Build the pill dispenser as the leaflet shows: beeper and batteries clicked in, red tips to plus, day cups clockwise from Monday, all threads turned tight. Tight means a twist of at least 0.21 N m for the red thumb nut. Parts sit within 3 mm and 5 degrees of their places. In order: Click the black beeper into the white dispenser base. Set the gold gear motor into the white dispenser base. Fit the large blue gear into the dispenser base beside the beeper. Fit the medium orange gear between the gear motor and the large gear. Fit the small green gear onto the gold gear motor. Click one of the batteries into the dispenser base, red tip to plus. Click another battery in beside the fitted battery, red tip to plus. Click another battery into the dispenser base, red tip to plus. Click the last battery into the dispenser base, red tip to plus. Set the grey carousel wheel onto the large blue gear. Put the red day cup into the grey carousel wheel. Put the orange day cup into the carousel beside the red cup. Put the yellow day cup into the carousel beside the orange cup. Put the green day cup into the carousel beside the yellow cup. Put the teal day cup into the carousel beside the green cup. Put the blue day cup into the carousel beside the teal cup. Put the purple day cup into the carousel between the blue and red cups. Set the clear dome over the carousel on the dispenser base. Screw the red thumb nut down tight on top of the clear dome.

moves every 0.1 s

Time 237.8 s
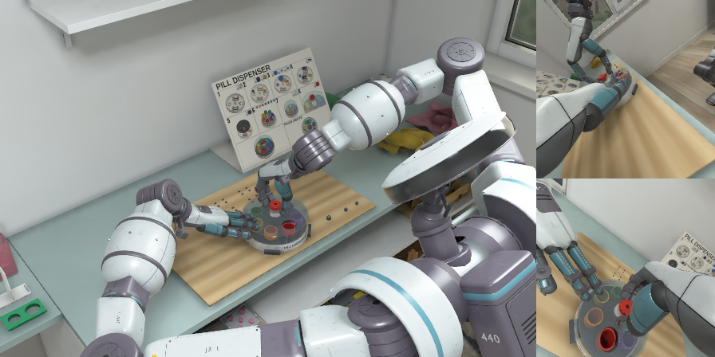C537 R507760576503600502427501568037t522529653i534587655m509586654e623674606 L467774544503600504418505443035t572372592i537323619m506310625e433735420

R500500502498454502500e547514505 Lm500514514
R500500502498458501500
R499499502499462501500
R499500501499465501500 Lm500514514
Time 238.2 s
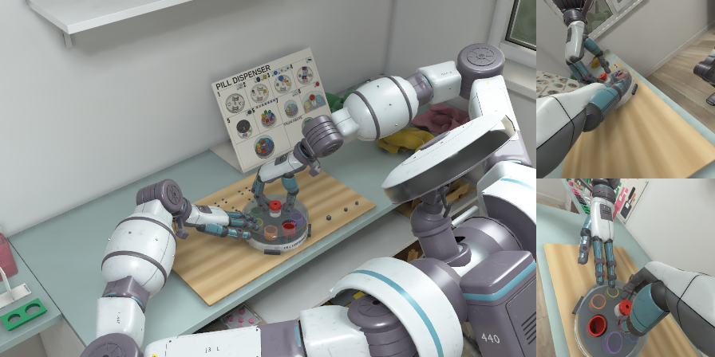C537 R507760577502600502402501518037t522529653i534587655m509586654e637678607 L467774544503600504418505443035t572372592i537323619m506310625e433735420

R499500501499467501500
R499499502498468501500
R498500502498468501500e505535508 Lm500514515
R498500502499468501500e500549510 Le499497506
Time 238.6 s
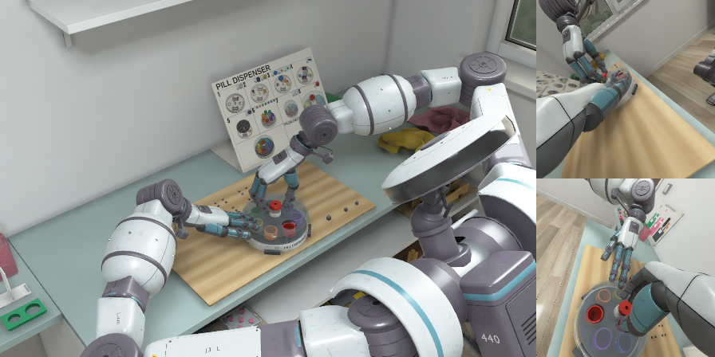C537 R507760576501600502404501474037t522529653i534587655m509586654e640686609 L467774544503600504418505443036t572372592i537323619m506310626e433735420

R500502503499468500500e495551509
R500500503499465500500 Lm500512513
R499500502499461499500
R498501501499456499500t499503500i500498500m500498500e465520502 Lm500513513
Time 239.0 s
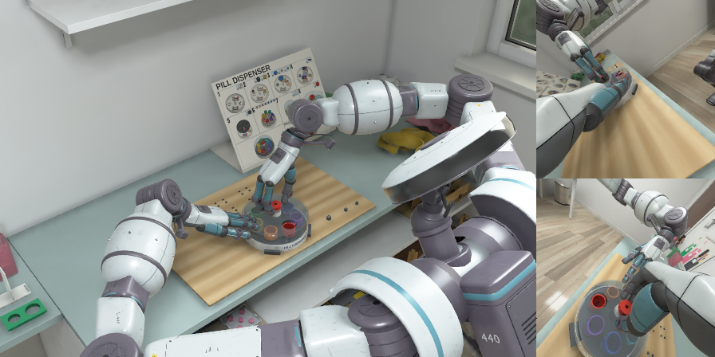C537 R507760577500600501428501430037t522529653i534587655m509586654e635702612 L467774544503600504418505443036t572372592i537323619m506310626e433735419

R498501500500450499500t499506500i500495500m500495500
R498501501500448500500i500495500e448512498
R498502500499454499500t500505500i500495500m500495500
R497500501499465499500t500505500i500495500m500499500 Lm500512512
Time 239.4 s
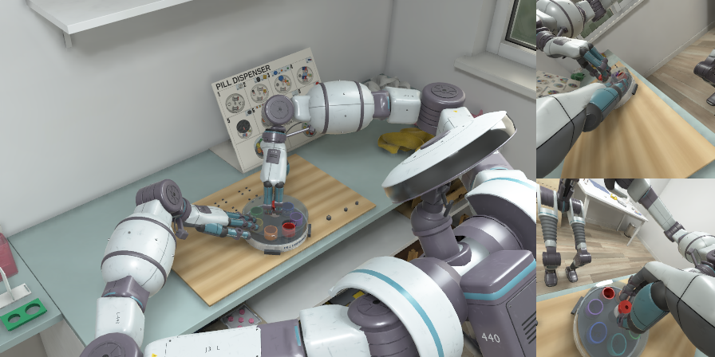C537 R507760576500600501486500401026t521535654i534581655m509581654e618708611 L467774544504600504418506443036t572372592i537323619m506310626e433734419

R499500501500480499500t500500499i500495500m500501500 Lm500512512
Ri500494500 Lm500512512
Rt500504499i500498499m500498499 Lm500513512
Rt500510499i499498499m500495499 Lm500513512
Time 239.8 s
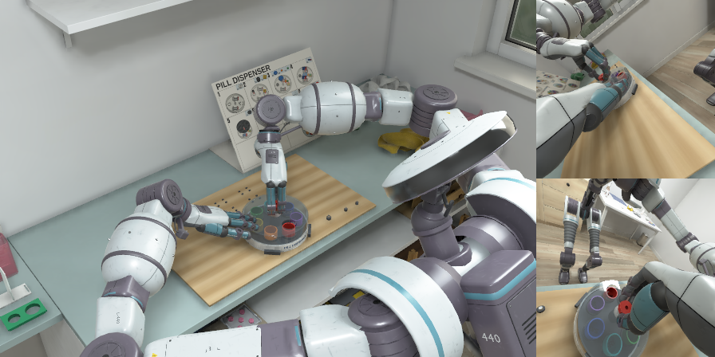C537 R507760577500600501497501400024t522535653i534578655m509581654e613709611 L467774544503600504418505443035t572372592i537323619m506310625e433734419

Lm500514513
R499501500500508499500t500507499m500497500e505495501
R499501500500519499500i500497499m499497499 Lm500515514
R499501500500534500500t501508498m499496499
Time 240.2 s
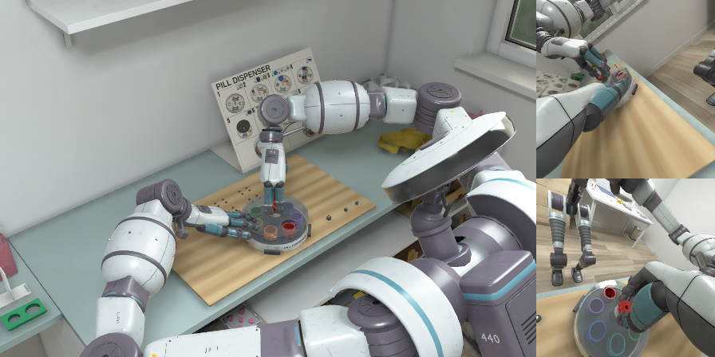C537 R507760577501600501481501402023t521536654i534578655m509581654e615707611 L467774544503600504418505443035t572372592i537323619m506311625e433735420

R500501500500547501500e550492504 Lm500515514
R500501500500552501500t501509498i499497499 Lm500514514
R500500500500549501500t501510497i499496498m500495498e544480499
R500501500500544501500t502510497i499495499m500494498
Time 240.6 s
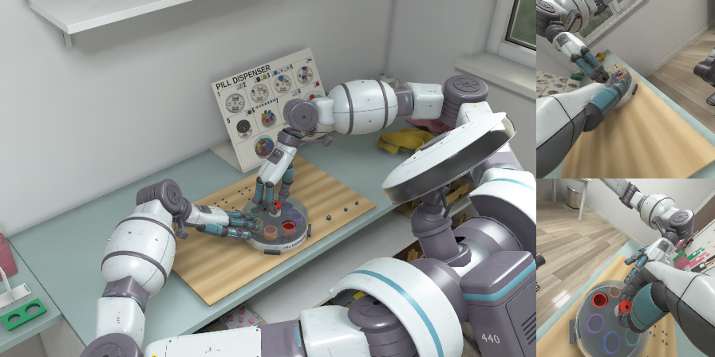C537 R507760577502600501423503436022t521537653i534578654m509581655e632702612 L467774544503600504418505443035t572372592i537323619m506311626e433735419

R500500500500540502500e528476496 Lm501515515e499495506
R500501500500537502500i499495499
R500501500500535501500 L499508499m501514514
R500500500500534501500
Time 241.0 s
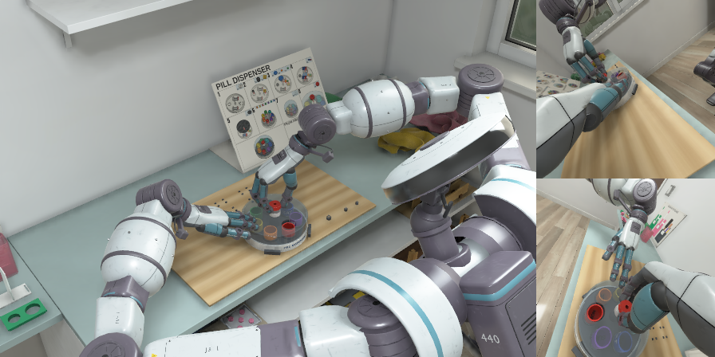C537 R507760577501600501402501482022t521537653i534578655m509581655e641694610 L467774544504600504418505443035t572372592i537323619m506311626e433734419

R500500500500533501500e503495499
R500500501501534501500e497508502
R500500501501535500500
R500501501501539500500
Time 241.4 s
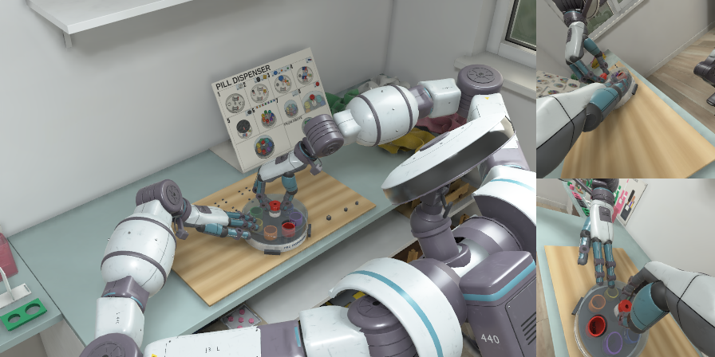C537 R507760576501600500404501529022t522538653i534579655m509581655e640694611 L467774544504600504418506443035t572372592i537323619m506311626e433735419

R499500501501542500500
R499500501501547500500e460489499
R499501501501551499500
R499500501501555499500e439487494
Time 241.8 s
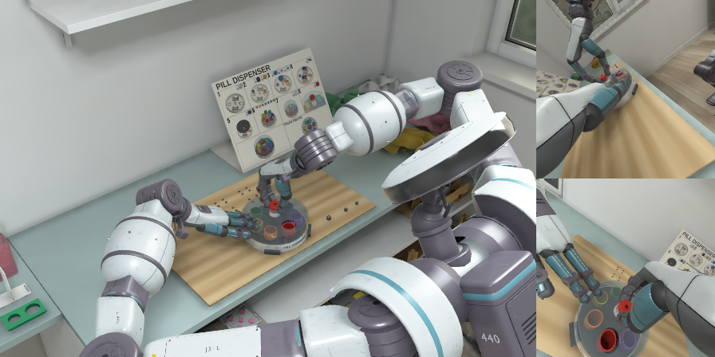C537 R507760576500600500442500582022t523538653i534579655m509581655e626692610 L467774544503600504418505443035t572372592i537323619m506311626e433734419

R499501501501557499500
R499501500501557498500e433481485
R499501500500557498500e435456475
R499501500501553498500t500505499i499497499m500497499e443445470
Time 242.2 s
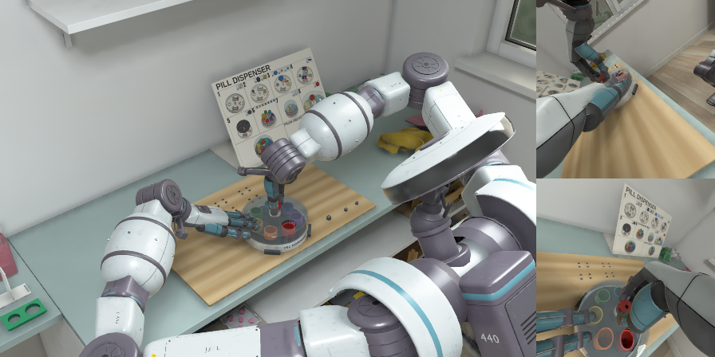C537 R507760576499600500517500598022t523537653i534578655m509580654e602683605 L467774544504600504418506443035t572372592i537323619m507311626e433734419

R500501500501544498500t500501500i500499500m500499500e455454471
R500501500500530498500t500499500i500501500m500501500e472474481
R500501500500515499500i500501500
R500501500500499499500t500499500i500501500m500501500
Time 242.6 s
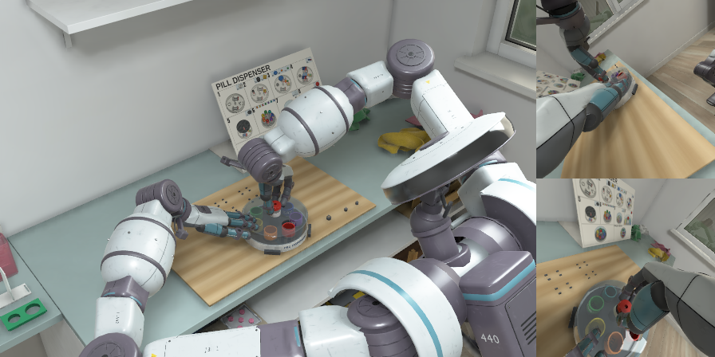C537 R507760576500600501551499586025t523536653i534581655m509582655e589671597 L467774544504600504418506443035t572372592i537323619m507310626e433734419

R500501500500483499500t500499500i500501500m500501500 Lm500514514
R500501501500468500500t500495500i500504500m500505500
R500501501500455500500t499493500i499507500m500505500
R501500501499446500500t499495500
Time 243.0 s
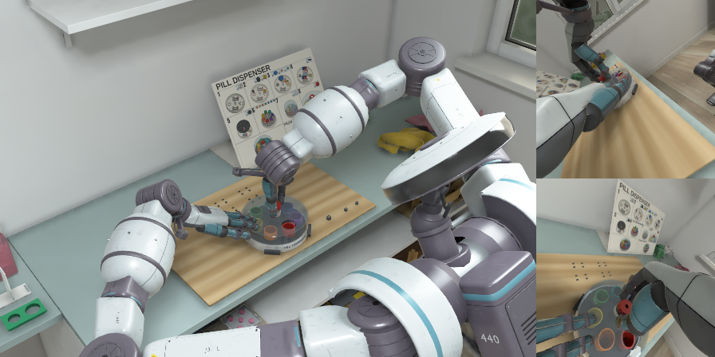C537 R507760576502600501506498600036t522530653i534586655m509586655e597671600 L467774544504600504418506443035t572372592i537323619m506310626e433734419

R501500501499442500500t499498500i500503500m500501500e562508518
R501500501499442501500e566511516
R500500501499443502500i500499500e567513513
R500499501499446502500
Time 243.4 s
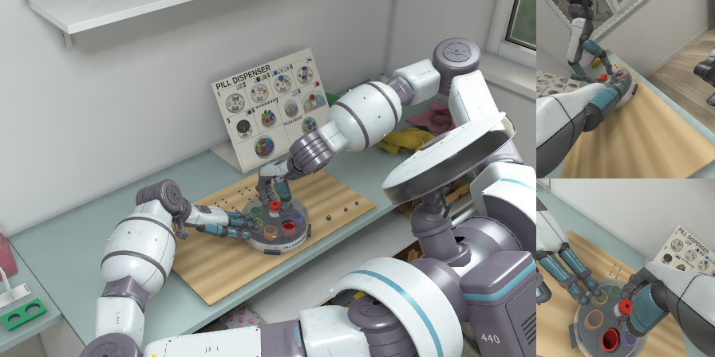C537 R507760576502600501434501575037t522529653i534587655m509587655e620674606 L467774544504600504418506443035t572372592i537323619m506311626e433734419

R500499501499451502500e553516507
R500500501499455502500
R499500502499459501500e531508502
R499500502499464501500 Lm501513513
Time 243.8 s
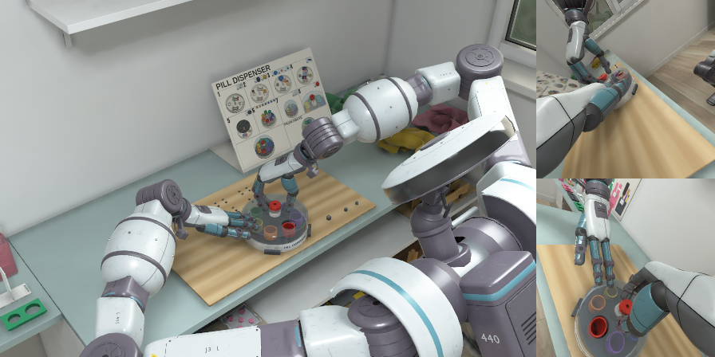C537 R507760577502600502403502524037t522529653i533587655m509587655e636679607 L467774544504600504418505443035t572372592i537323619m506311626e433734419

R499500502499467501500
R499500502499468501500
R499500503499467501500e506527506
R499500502499467501500e502543509
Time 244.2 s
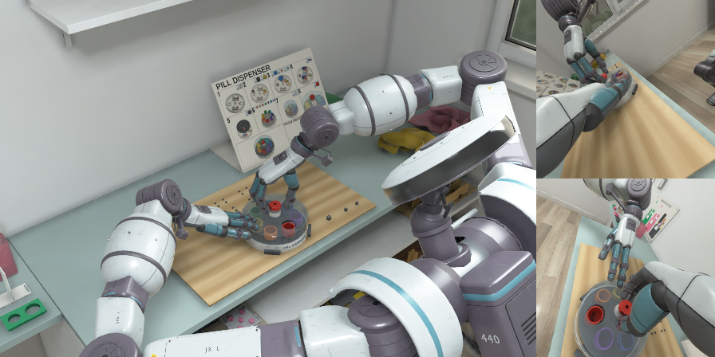C537 R507760577501600502402501479037t522529653i533587655m509587655e640684609 L467774544504600504418505443035t572372592i537323619m506310626e433734419

R499501502499468500500e497552510 Le499496507
R499500502499467500500
R499501502499463500500 Lm500513513
R498500501499459500500i500499500
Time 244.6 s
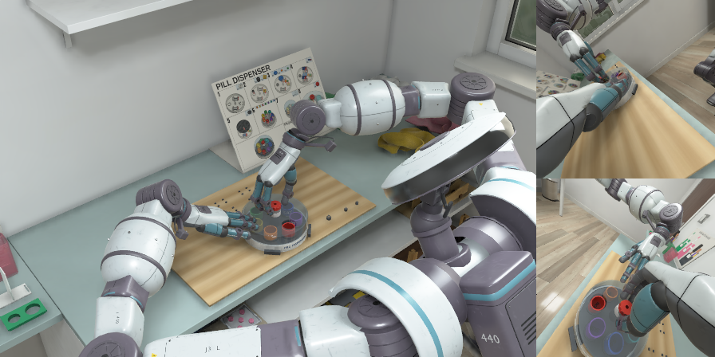C537 R507760577500600502423501436037t522529653i533587655m509587655e637700612 L467774544504600504418506443035t572372592i537323619m506310626e433734419

R498501501499453499500t500504500i500495500m500496500e462522502
R498501501500447499500t500505500i500494500m500495500e449514499
R498501501500450499500i500494500m500495500 Le500500508
R498501501500458499500t499504500i500494500m500495500
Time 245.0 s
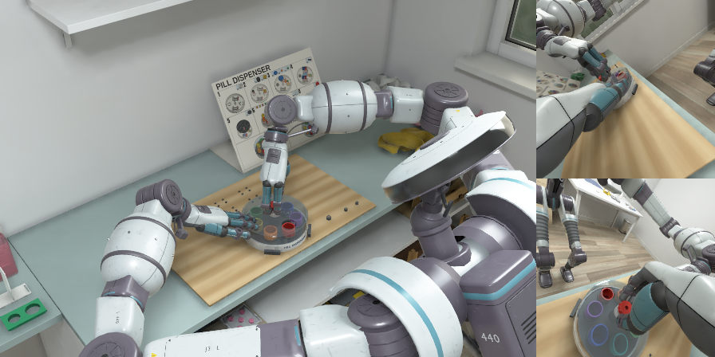C537 R507760576499600501480501402027t522534653i533580655m509582655e620707612 L467774544504600504418505443035t572372592i537323619m507310626e433734419

R499502501500473499500t499500500i500494500m500495500 Lm500513512
R499500501500487499500t499499500i500496500m500495500
Rt500504499i500497499m500499499
Rt501509498i499496498m500499498
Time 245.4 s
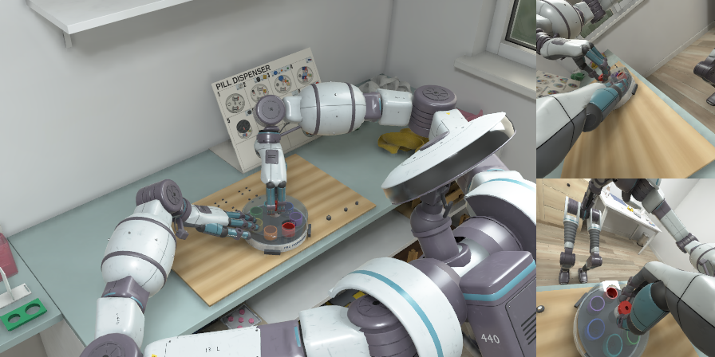C537 R507760576500600501498501400024t521534653i534578655m509579655e613709611 L467774544503600504418505443035t572372592i537323619m506311625e433735419

Rt501512497i499495498m500497498 Lm500514513
R499500501500503499500t501507499i499496499m500498499 Lm500514514
R499500500500514500500t501506499e514495502
R499500499500527500500 Lm500515514
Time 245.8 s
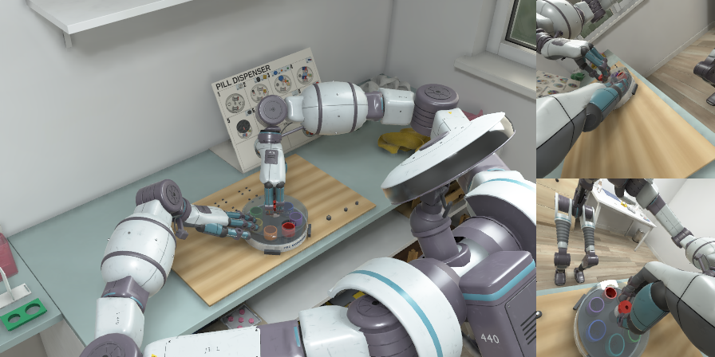C537 R507760576501600501485501401023t522535653i534578655m509579654e614708611 L467774544504600504418505443035t572372592i537323619m506310625e433735419

R500500500500541500500e544492504 Lm500514514
R500500500500550500500
R500500500500551501500t501508498m500497499e548482500 Lm500514514
R500500500500547502500t502509498i499494498
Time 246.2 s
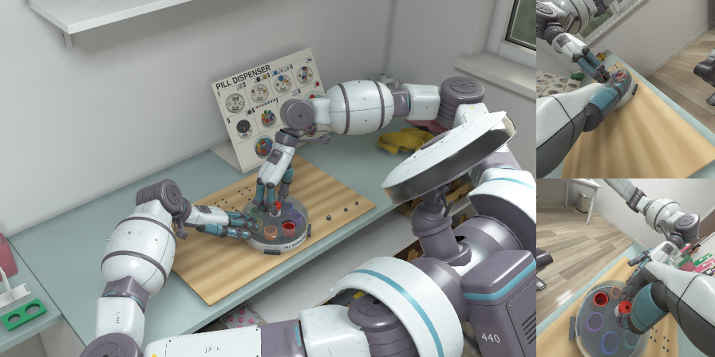C537 R507760576502600501428502430023t521535653i534578655m509580654e630704612 L467774544504600504418505443035t572372592i537323619m506311626e433734419

R500500500500542502500m500496499e532476497 Lm500513514
R500500500500538502500t502509498 Lm500513513
R500500500500535501500
R500500500500534501500 Lm501513513
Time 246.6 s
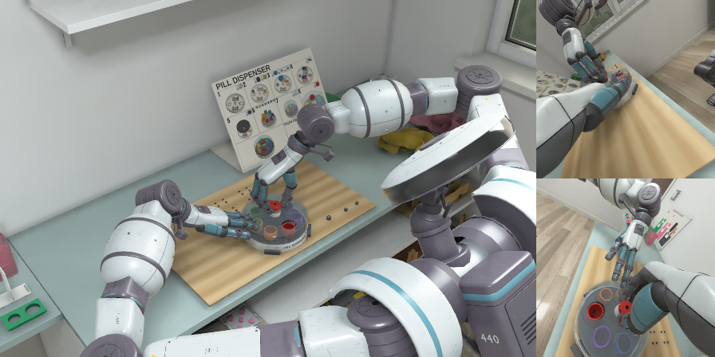C537 R507760576501600501403501476023t521536653i534578655m509580654e640695611 L467774544504600505418506443035t572372592i537323619m506311626e433735419

R500500500500534501500 Lm500513513
R500500500501534501500e500504501
R500500501501534500500
R500500501500537500500
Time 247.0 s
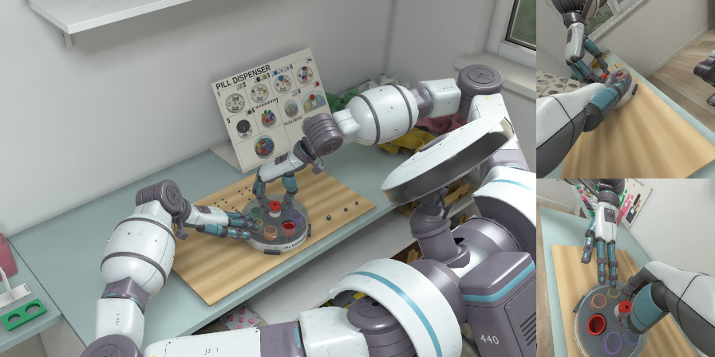C537 R507760577501600500403501523023t522536653i534579655m509580655e640694611 L467774544504600505418506443035t572372592i537323619m506310626e433735419

R500499500501541500500
R500500500501544500500
R499500500501548499500e455490499
R499500501501553499500
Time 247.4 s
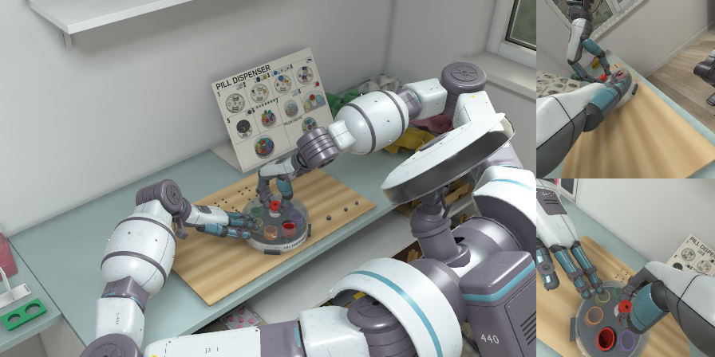C537 R507760576500600499434501575023t522536653i534579655m509580655e629693611 L467774544504600504418505443035t572372592i537323619m506311626e433735419

R499500500501556499500e435490494 Lm501513512
R499501500501558499500e433491490
R499501499501558498500e433470481
R499501499501557497500t501506498i499494498e436450472
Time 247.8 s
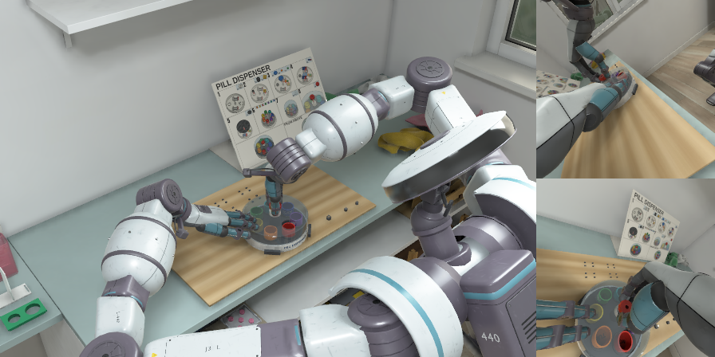C537 R507760576499600500508500600022t523536653i534579655m509579654e605687607 L467774545504600504418505443035t572372592i537323619m507310625e433734419

R499500499501549497500t500502500i500498500m500499500e447449470 Lm500514513
R499500499501538498500t500499500i500501500m500501500e462463475
R500501499501522498500 Lm500514514
R501501500500508498500t500499500i499500500m500501500 Lm500515515
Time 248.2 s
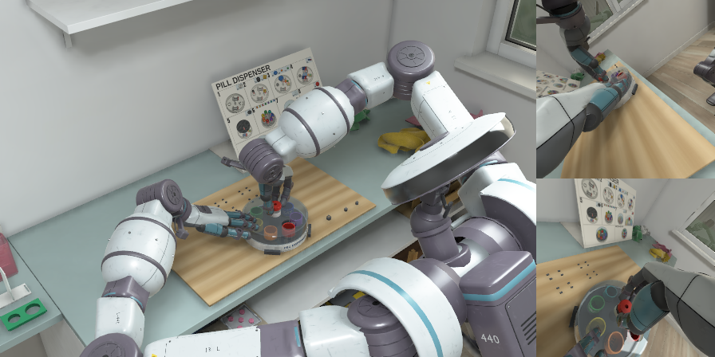C537 R507760576500600501550499586025t523535653i535581655m509581655e590672598 L467774544504600504418505443035t572372592i537323619m506310625e433735420

R500501500500491498500t500499500i499501500m500501500 L499508499
R500501500500476499500t500497500i499502500m500503500e515495504
R500501499500461500500t500494500i500507499m500506500 L500507499m500514514
R500500500500450500500t499495500i500507499m500506500
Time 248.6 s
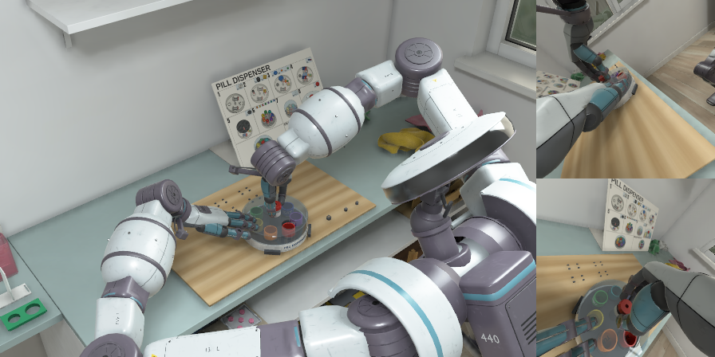C537 R506760576501600501515499599034t522531653i534585655m509586655e595671599 L467774544504600504418505443035t572372592i537323619m506311626e433735419

R501500501500444500500i500504499m500503499
R501500502499442500500m500501500 L499508500m501514514
R501500501499443501500i500499500m500499500e567513515
R501501501499444501500
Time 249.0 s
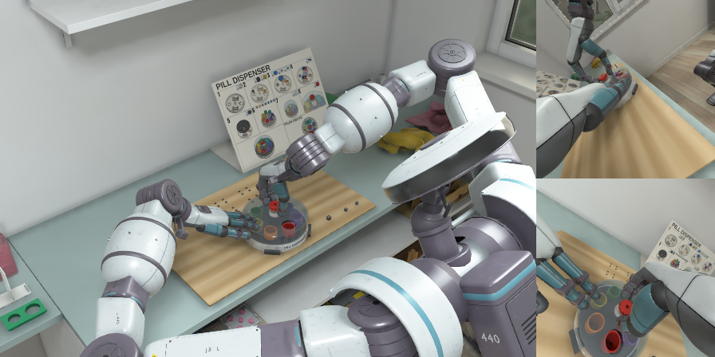C537 R507760576502600502441500581038t522529653i534588654m509587654e617675605 L467774544504600504418505443035t572372592i537323619m506310626e433735419

R501500501499448501500e558514508
R500500502499453501500i500499500
R500500502499457501500e535509502
R500502502498461501500
